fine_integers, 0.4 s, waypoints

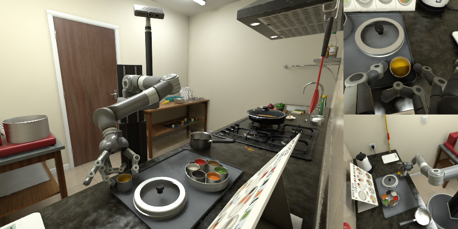R 705 -144 49, 69 17 -70, 27 -96 3, 68, tips 0 -47 176, 30 126 155, 0 45 178, -30 -25 119. Camera 1299 -174 419, -91 35 -22, 36 93 0
70514,-14392,4929,-27985,-3963,-11745,6843,0,-4671,17578,3034,12586,15528,0,4502,17844,-3034,-2525,11897

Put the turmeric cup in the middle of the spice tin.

70518,-14339,4866,-27987,-3966,-11739,5014,0,-3871,17578,3034,12586,15527,0,3502,17844,-3034,-2485,11857
